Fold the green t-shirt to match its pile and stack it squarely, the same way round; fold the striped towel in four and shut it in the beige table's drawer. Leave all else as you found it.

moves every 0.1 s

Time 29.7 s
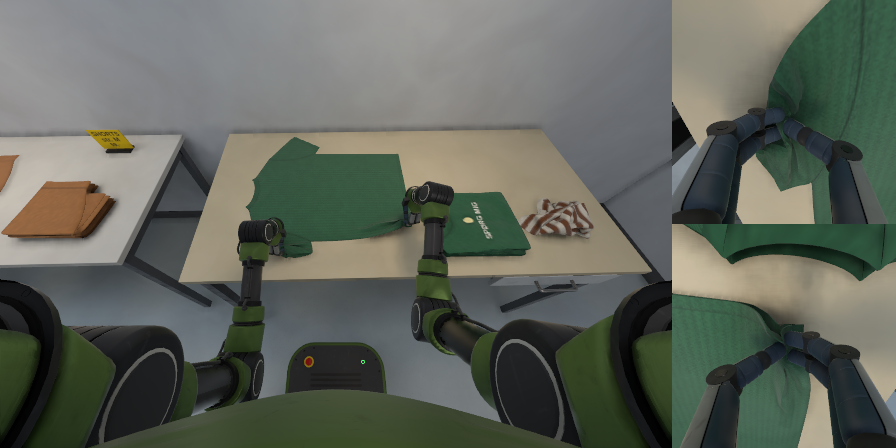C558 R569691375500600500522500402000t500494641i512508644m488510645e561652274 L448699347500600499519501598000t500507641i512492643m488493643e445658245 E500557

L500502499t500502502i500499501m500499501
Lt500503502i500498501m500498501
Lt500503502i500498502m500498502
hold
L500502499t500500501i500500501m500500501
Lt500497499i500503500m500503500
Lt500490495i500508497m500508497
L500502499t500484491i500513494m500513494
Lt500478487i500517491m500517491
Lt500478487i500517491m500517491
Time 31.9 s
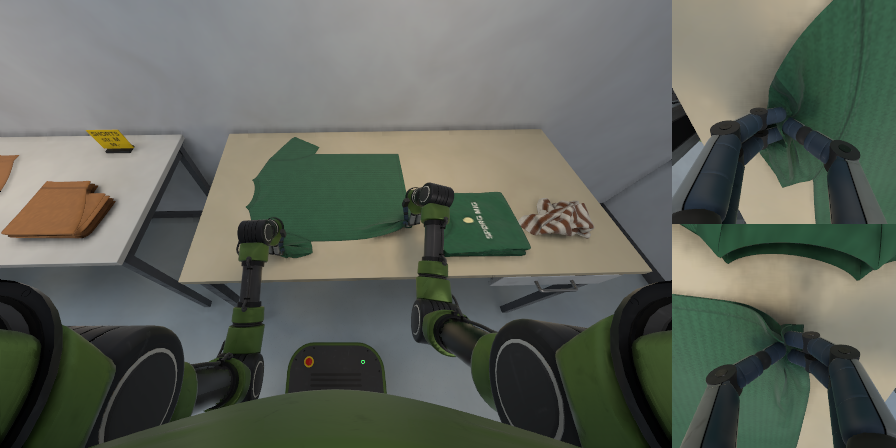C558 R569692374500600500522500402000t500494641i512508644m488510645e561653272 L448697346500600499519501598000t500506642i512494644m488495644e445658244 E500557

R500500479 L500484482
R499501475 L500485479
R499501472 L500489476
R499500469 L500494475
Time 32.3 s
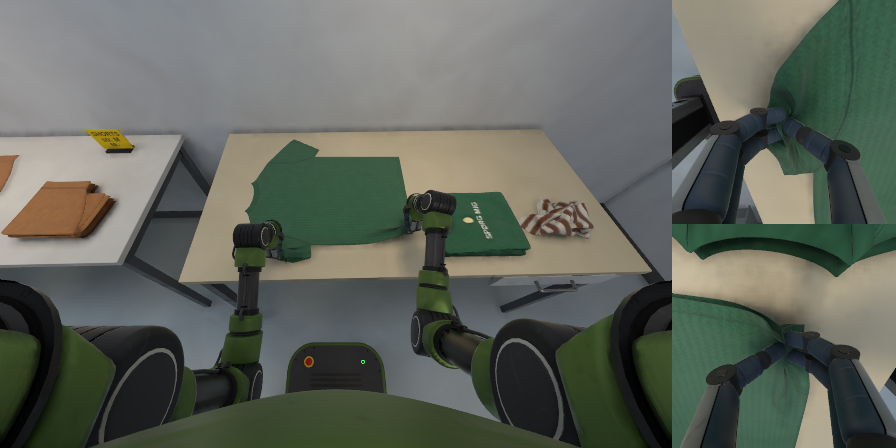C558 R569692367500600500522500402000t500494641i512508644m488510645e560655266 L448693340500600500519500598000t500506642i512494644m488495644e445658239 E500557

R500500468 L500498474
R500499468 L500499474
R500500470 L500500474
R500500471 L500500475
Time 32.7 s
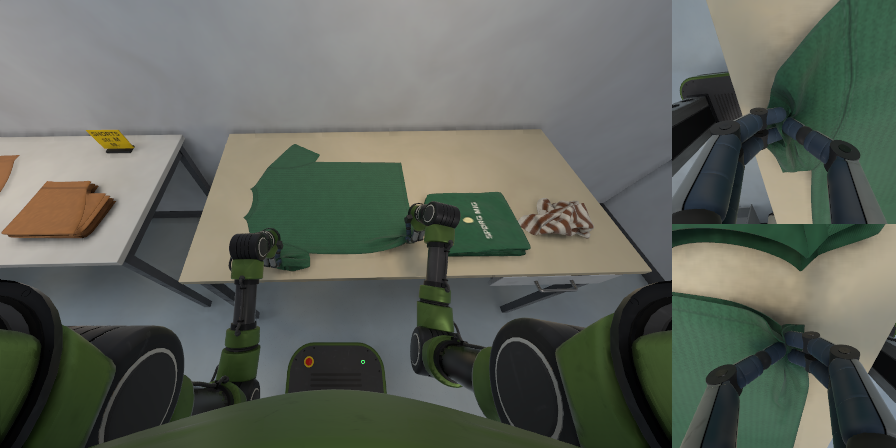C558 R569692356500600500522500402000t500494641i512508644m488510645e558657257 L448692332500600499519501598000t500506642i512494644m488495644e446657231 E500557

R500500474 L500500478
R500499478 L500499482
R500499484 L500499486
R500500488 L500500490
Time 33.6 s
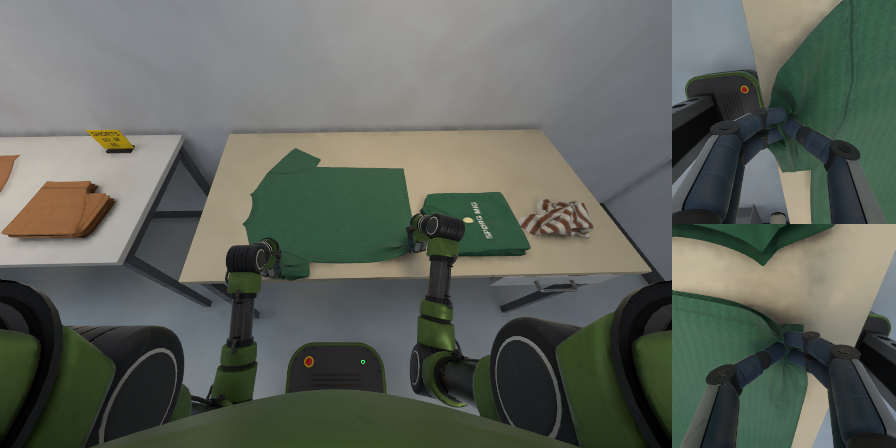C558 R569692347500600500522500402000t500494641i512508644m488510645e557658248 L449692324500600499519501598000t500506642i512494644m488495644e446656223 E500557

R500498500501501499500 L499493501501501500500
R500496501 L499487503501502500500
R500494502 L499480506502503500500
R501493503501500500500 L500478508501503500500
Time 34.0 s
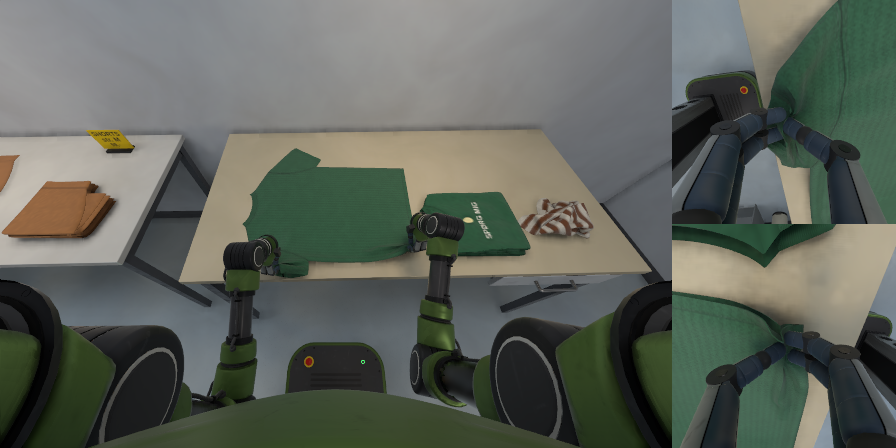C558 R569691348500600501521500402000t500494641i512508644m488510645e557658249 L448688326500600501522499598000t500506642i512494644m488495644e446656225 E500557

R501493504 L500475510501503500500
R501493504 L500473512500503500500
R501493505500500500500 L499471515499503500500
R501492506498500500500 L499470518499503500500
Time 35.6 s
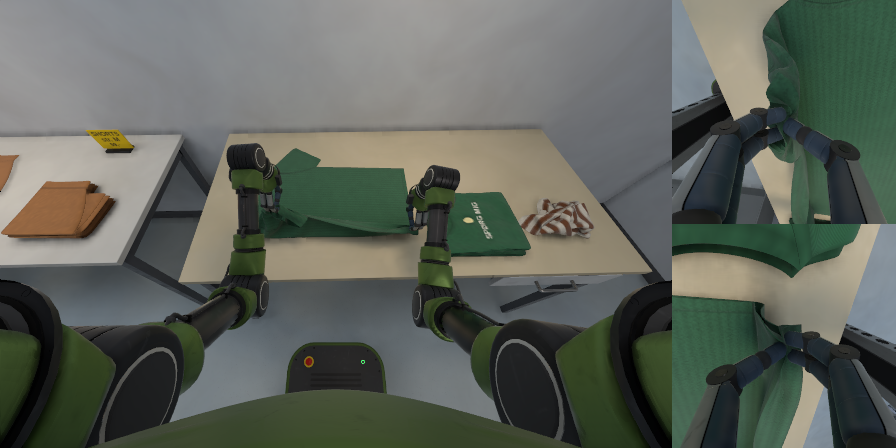C558 R570682363500595467521468408000t500494640i512508644m488511645e562649281 L448665370500597477527522594000t500506642i512494644m488495643e445646287 E500557

R500500516487500500500 L499516543493500500500
R500503515488500500500 L499520540494500500500
R500505513489500500500 L499523536494500500500
R501507511489500499500 L499525532495500500500
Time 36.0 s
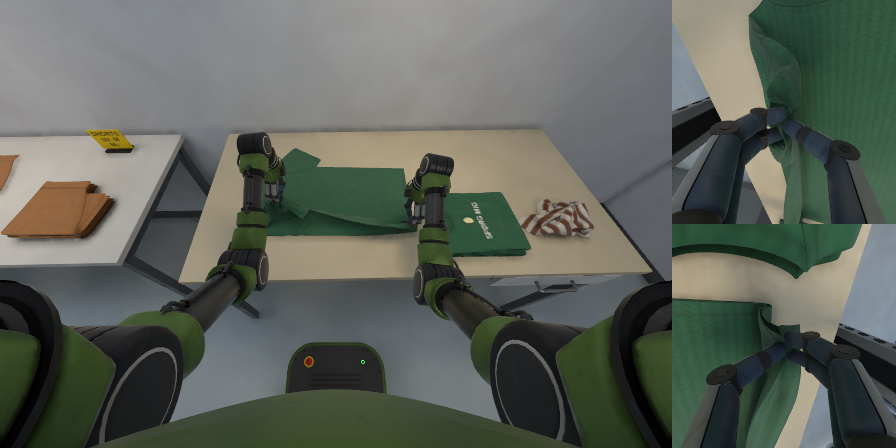C558 R571684368500589454521455413000t500494640i512508644m488511645e563643292 L448671384500595469527530592000t500506642i512494644m488495643e444638300 E500557

R500508509490500499500 L500526528495500500500
R500510506491500500500 L500527524496500500500
R500510504493500500500 L500526520496500500500
R500511502494500500500 L500525517
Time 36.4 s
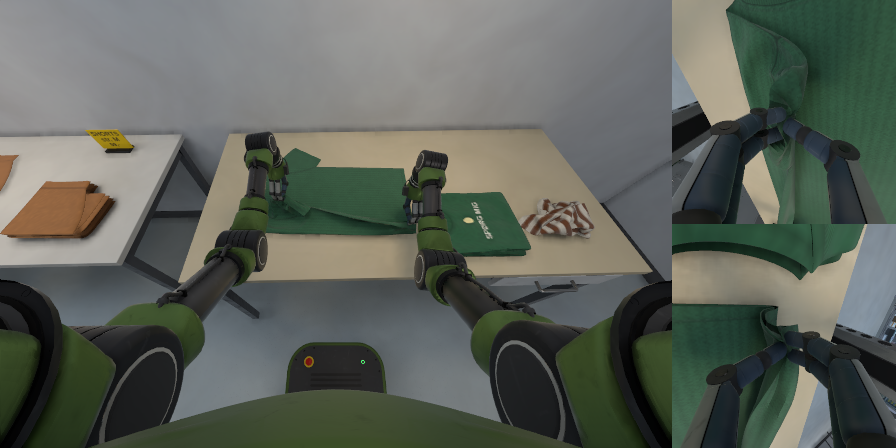C558 R571687370500583445521446418000t500494640i512508644m488511645e563638299 L448680392500593463527535590000t500506642i512494644m488495643e444629309 E500557

R500510501496500500500 L500523513498500500500
R500510500497500500500 L500521510
R500510499 L499518507
R500509498 L499517505
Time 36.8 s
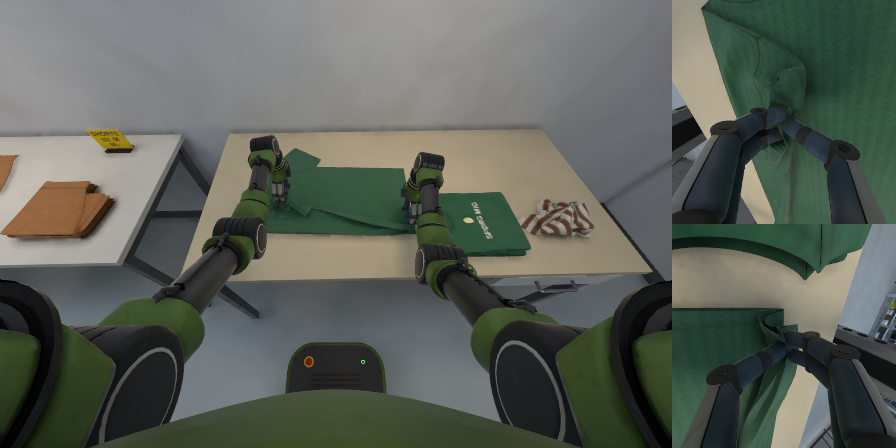C558 R571691370500581442521443421000t500494640i512508644m488511645e563635302 L448688396500592462527537589000t500506642i512494644m488495643e444623314 E500557

R500508498 L499514503
R500507498501500500500 L500513501
R500507498 L500511501
R500506498 L500510501501500500500
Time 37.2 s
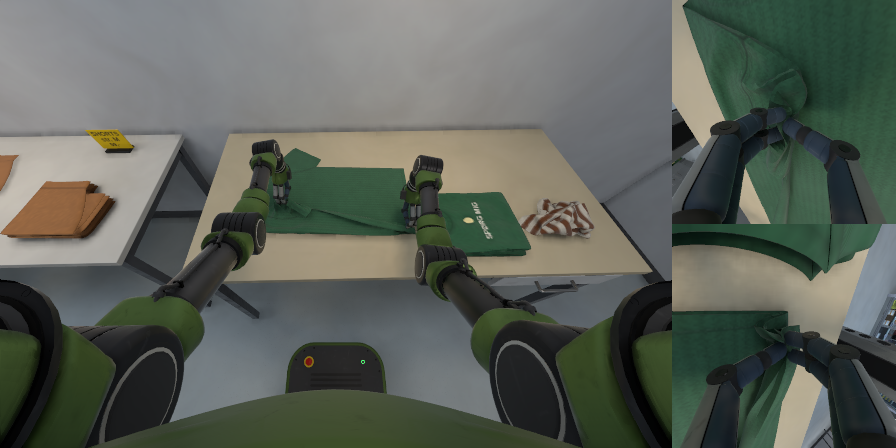C558 R571693370500582442521443420000t500494640i512508644m488511645e563636302 L448692397500592462527537589000t500506642i512494644m488495643e444621316 E500557

R500504498501500500500
hold
L500500498501500500500
hold
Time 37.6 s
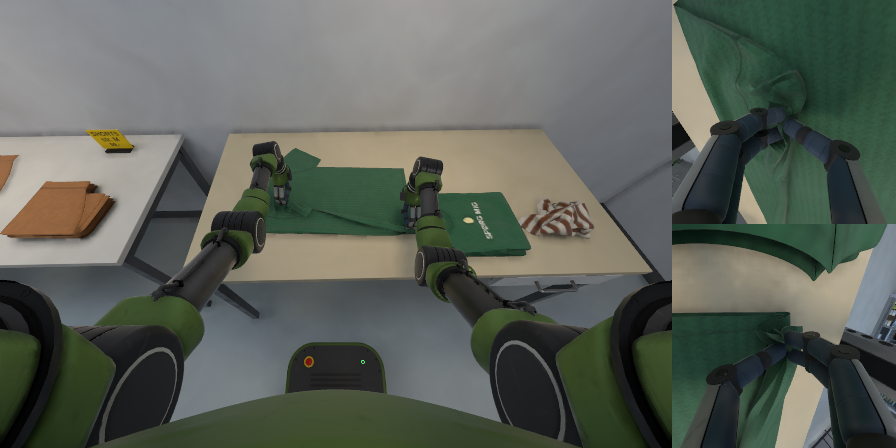C558 R571694370500582443521444420000t500494640i512508644m488511645e563636301 L448694397500593463527536589000t500506642i512494644m488495643e444620316 E500557

hold
hold
hold
R499496497501500500500 L500491495501500499500
R499492496503500500500 L500483491
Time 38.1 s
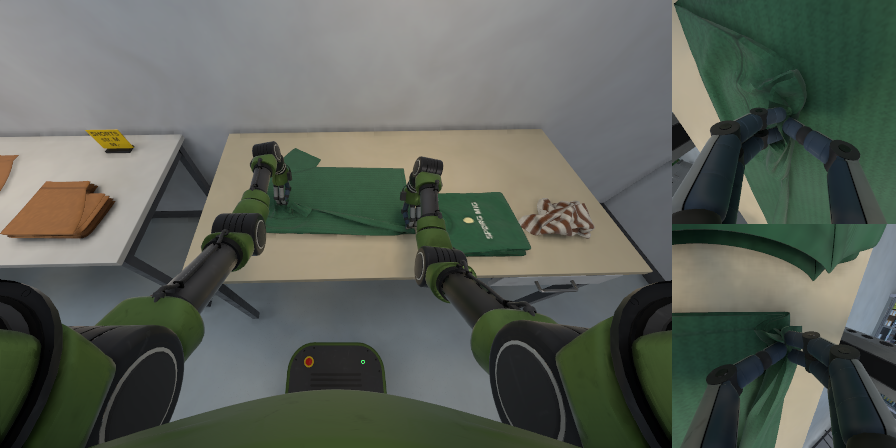C558 R571694369500582443521444420000t500494640i512508644m488511645e563636301 L448693396500593463527535590000t500506642i512494644m488495643e444622315 E500557

R498489494504500500500 L500475487502500499500
R499487493505500500500 L500471483503500500500
R499486491506500500500 L500468480504500500500
R499485490508500500500 L500467476504500500500
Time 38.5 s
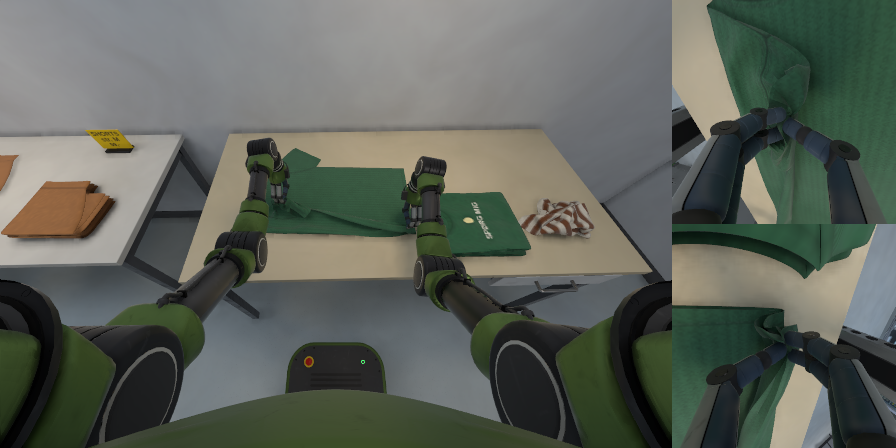C558 R570690368500586448521450416000t500494640i512508644m488511645e563640296 L448683392501594467527531591000t500506642i512494644m488495643e444630308 E500557

R498486487509500500500 L500465472505500500500
R498487485511500500500 L500465467505500500500
R499489483513500500500 L500467461506500500500
R499491481514500500500 L500469456507500500500
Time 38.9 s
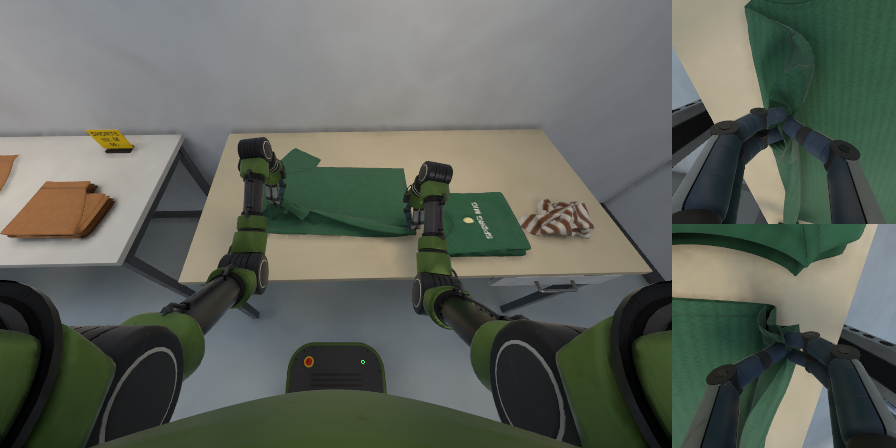C558 R570686363500592460521461410000t500494640i512508644m488511645e562646287 L448672381501597474527525593000t500506642i512494644m488495643e444639298 E500557

R500495479515500500500 L500474450508500500500
R500498477516500500500 L500479446508500500500
R500501476516500500500 L500487443508500500500
R499504477516500500500 L500494441509500500500
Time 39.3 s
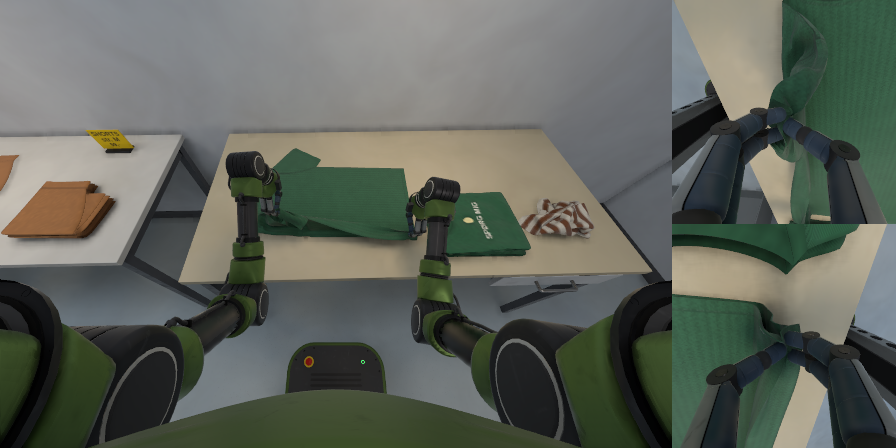C558 R570686357500598478521478405000t500494640i512508644m488511645e561653273 L448666364500599484527515595000t500506642i512494644m488495643e445649283 E500557

R499507478515499500500 L501501441509500500500
R499510479514500500500 L501508442509500500500
R499511480512500500500m500481491 L501513445508500500500
R499512482510500500500t500518490 L500518449507500500500
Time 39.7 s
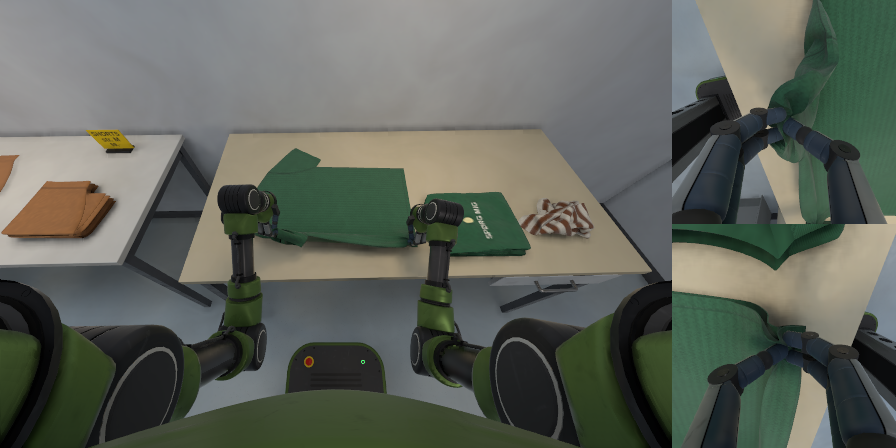C558 R569689351500600493521493403000t500496640i512507644m488508644e559657258 L448669346500600495527505596000t500506642i512494644m488495643e445656261 E500557

R500512485508500500500 L500521455506500500500
R500513488506500500500 L500523461505500500500
R500513491504500500500i500483491m500482491 L500523468
R499513493 L500522474
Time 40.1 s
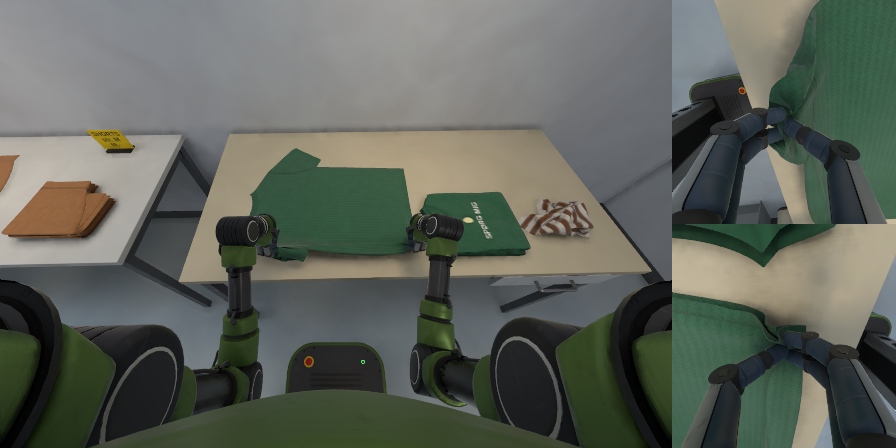C558 R569693348500600500521500402000t500496640i512507644m488508644e557658249 L448676334500600501527499596000t500506642i512494644m488495643e446658240 E500557

R500512495 L500521479
R500511497 L500520483
R500509498 L500517486
R500507498 L500515489
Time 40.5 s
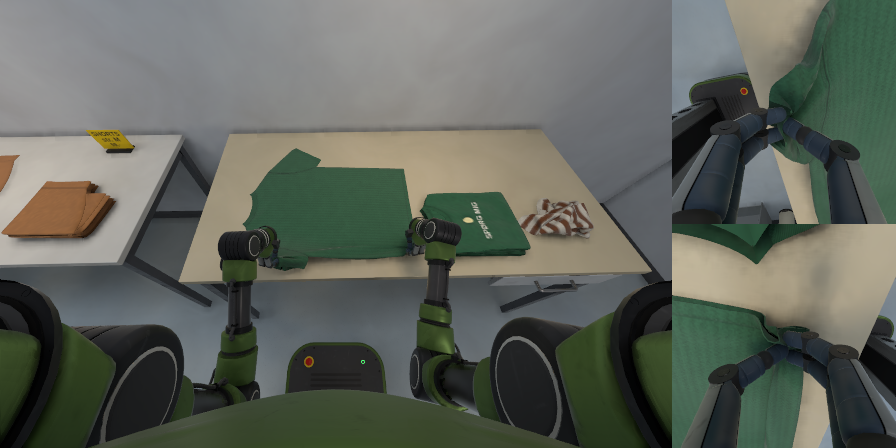C558 R569697347500600500522500402000t500496640i512507644m488508644e557658246 L448683329500600501527499596000t500506642i512494644m488495643e446657231 E500557

R500505499 L500510492
hold
L500501498
hold
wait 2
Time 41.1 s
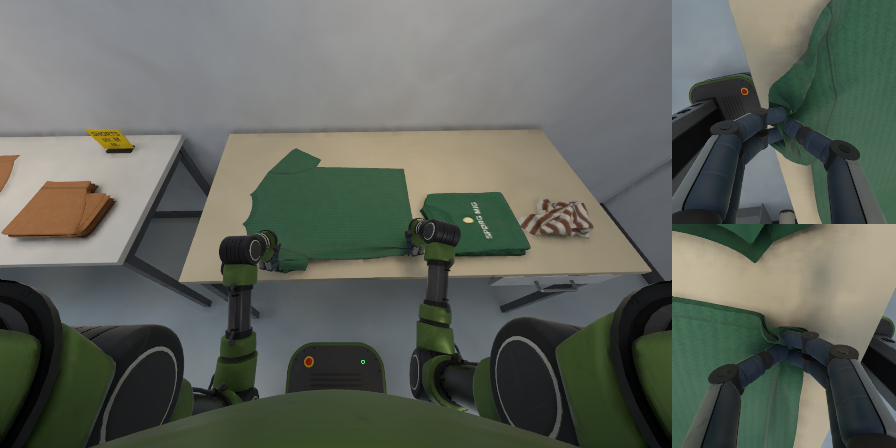C558 R569698347500600500521500402000t500496640i512507644m488508644e557658246 L449685327500600501527499596000t500506642i512494644m488495643e446657228 E500557

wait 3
R500500499
hold
R500500498t500516491i500484492m500484492
R500500497t500506498i500493497m500492497
R500499496t500490504i500506501m500506501
R501499496t500484505i500512502m500511502
R501499496t500481505i500514502m500514502
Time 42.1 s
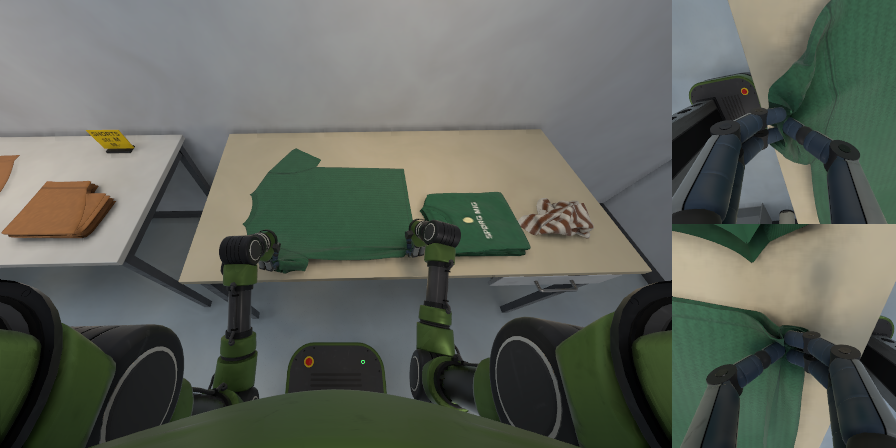C558 R569698346500600500521500402005t500489643i512511645m488512645e556658245 L449685327500600501527499596000t500506642i512494644m488495643e446657228 E500557

R501500496i500511502
R501500496t500492501i500507501m500507501
R501499496t500497500
R501499496t500496500i500506500m500505500
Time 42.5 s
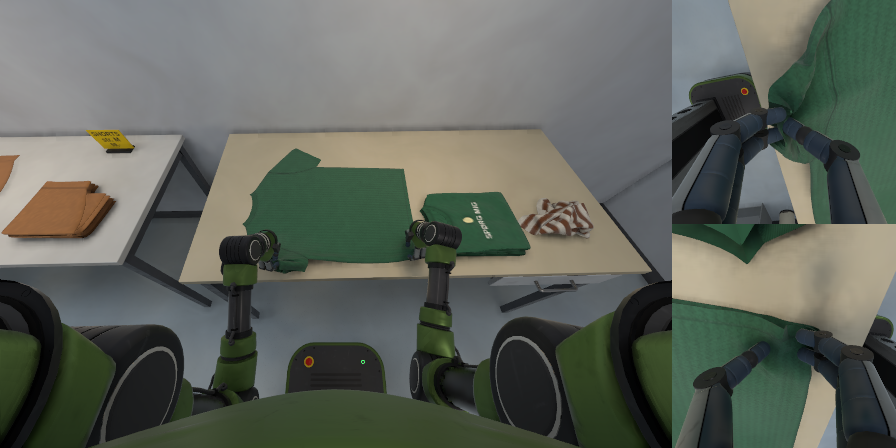C558 R570698345500600500521500402029t500476646i512522646m488522647e556658244 L449685327500600501527499596000t500506642i512494644m488495643e446657228 E500557

R500499496i500506500m500505500
R500500496t500496500i500508500m500506500
R500500496t500497500i500507500m500503500
R501500496t500496500i500506500m500504500
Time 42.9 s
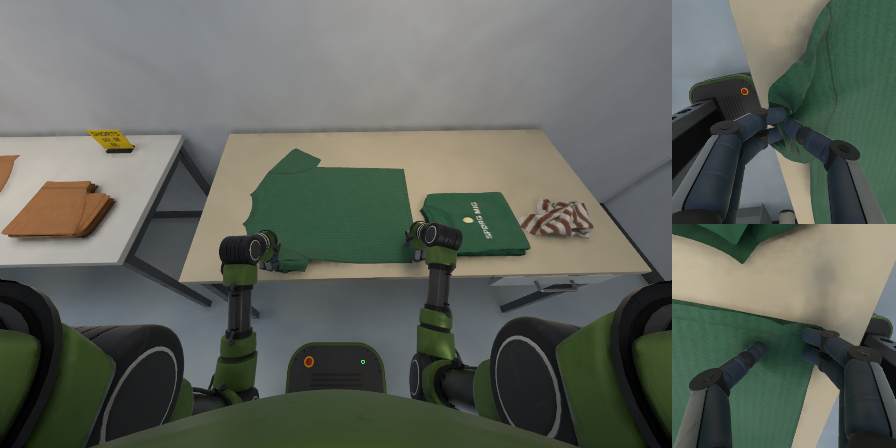C558 R570698344500600500522500402039t500472646i512529646m488528647e556658243 L449685327500600501527499596000t500506642i512494644m488495643e446657228 E500557

R501499495
Ri500503500m500503500
hold
Rt500499500i500500501
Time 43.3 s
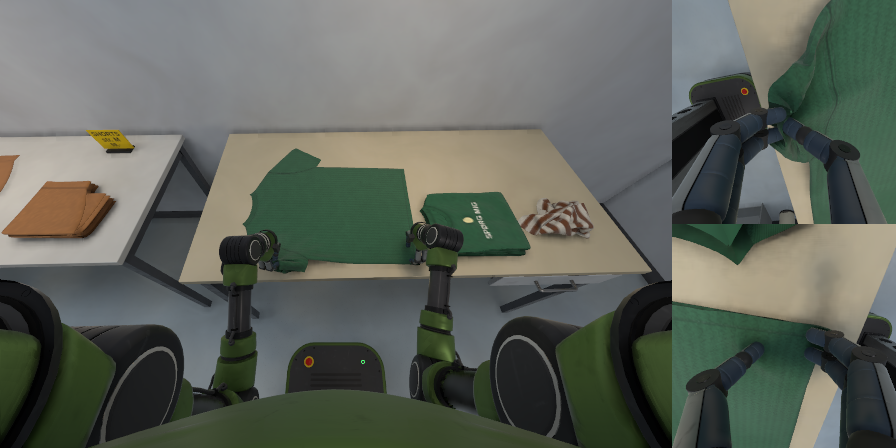C558 R570698343500600500521500402045t500469646i512532647m488530647e556658243 L449685327500600501527499596000t500506642i512494644m488495643e446657228 E500557

R500500499i500498500
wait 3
Ri500499500
R500497499t500499500i500501500m500501500
R500491499m500502500
R500488499500497500500
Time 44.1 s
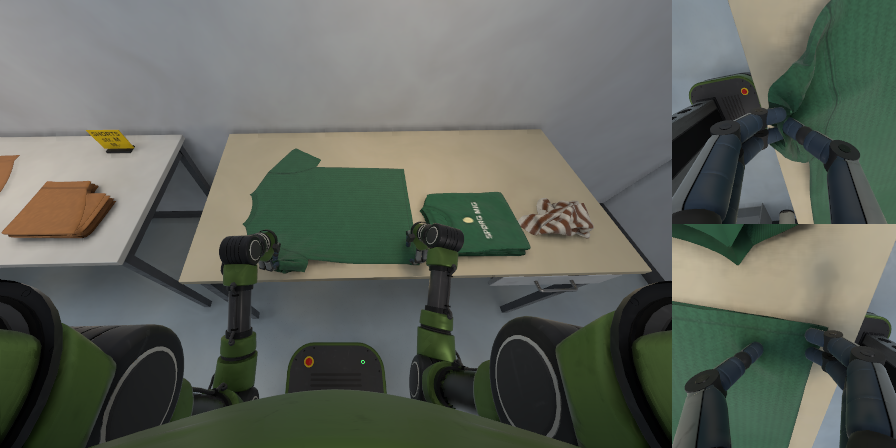C558 R570697343500600500522500402046t500468646i512531646m488531646e556658243 L449685327500600501527499596000t500506642i512494644m488495643e446657228 E500557

R499489498500489500500t500499500m500501500
R498493497500482500500
R498496496500478500500
R497498496500477500500
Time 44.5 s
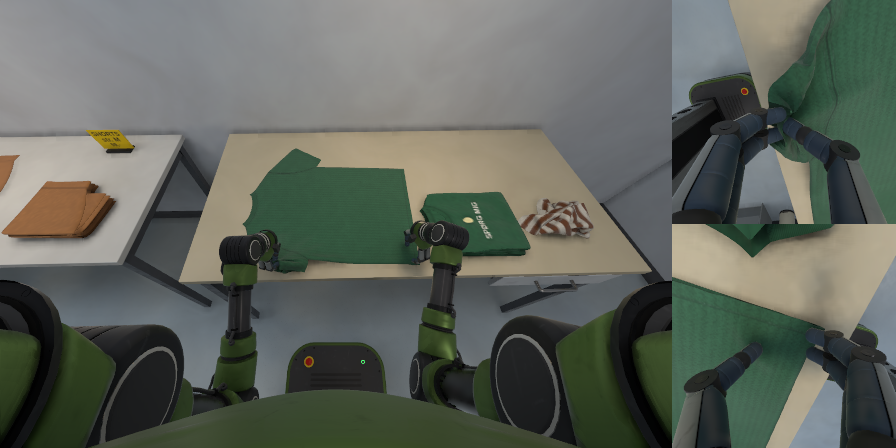C558 R570695342500600500540500408047t500467646i512532646m488532646e556658244 L449685327500600501527499596000t500506642i512494644m488495643e446657228 E500557

R498499496500477500500
R498499496500476500500
R498499496500476500500
R497499496500476501500
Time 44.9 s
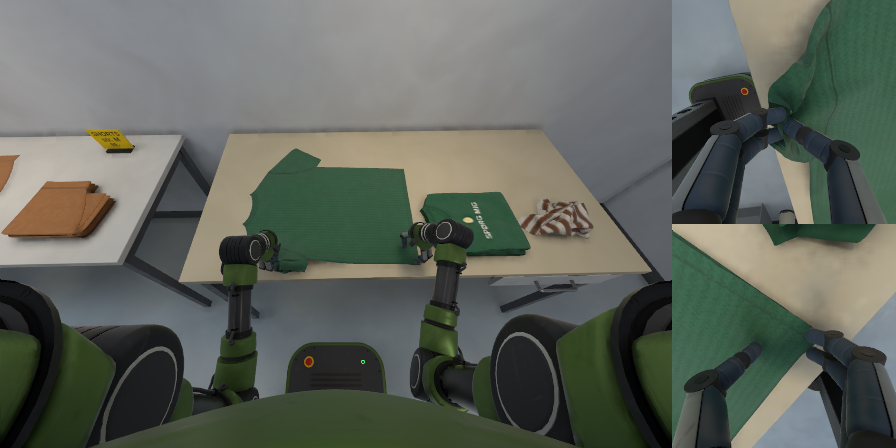C558 R569694341501600500563500422047t500467646i512532646m488532646e557658246 L449685327500600501527499596000t500506642i512494644m488495643e446657228 E500557

R497499496499477501500
R497499496499477501500
R498499496500476500500
R498499496500476500500
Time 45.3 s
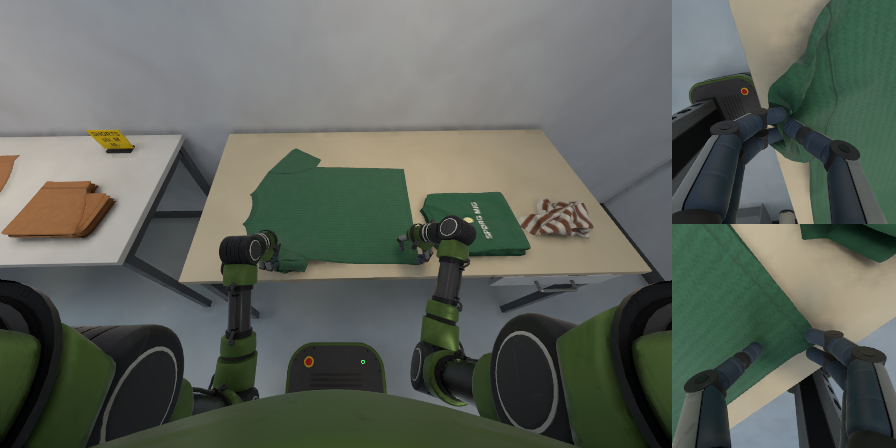C558 R568694340500600500582500442047t500467646i512532646m488532646e558658249 L449685327500600501527499596000t500506642i512494644m488495643e446657228 E500557

R498500496500476500500
R497499496500477500500
R498499496500477500500
R497499495499477500500
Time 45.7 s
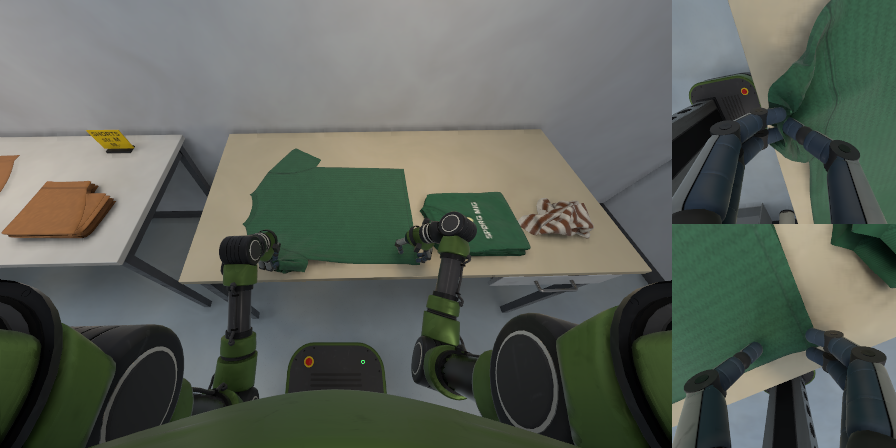C558 R567694339500600500594500466047t500467646i512532646m488532646e559657252 L449685327500600501527499596000t500506642i512494644m488495643e446657228 E500557

R498500495499476500500
R497499496499476500500
R497499496500476501500
R498499497500480501500
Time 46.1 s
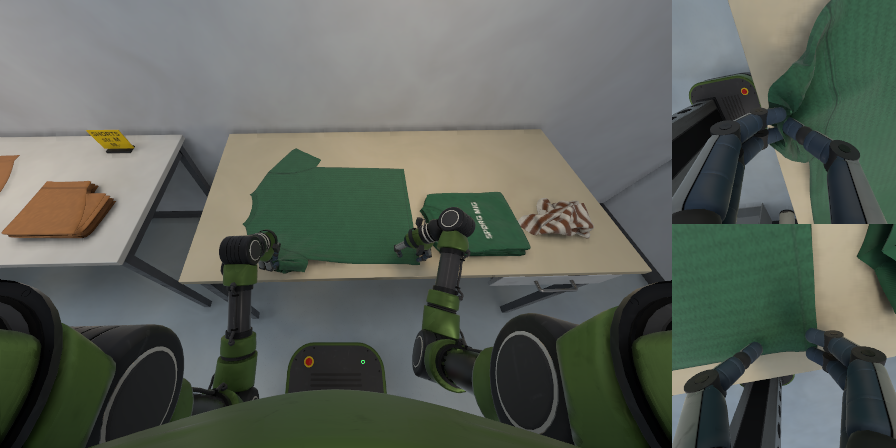C558 R566694337500600500600500493047t500467646i512532646m488532646e560657255 L449685327500600501527499596000t500506642i512494644m488495643e446657228 E500557

hold
R499499499500494500500
hold
hold
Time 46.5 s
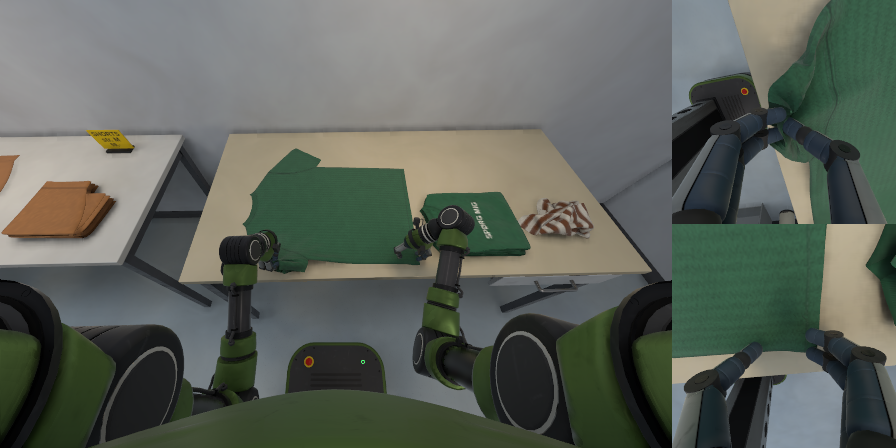C558 R566694337500600500600500501047t500467646i512532646m488532646e560657257 L449685327500600501527499596000t500506642i512494644m488495643e446657228 E500557

hold
R500502499500503500500
R499504499500505500500
R499506499500507500500
R498506500500507500500
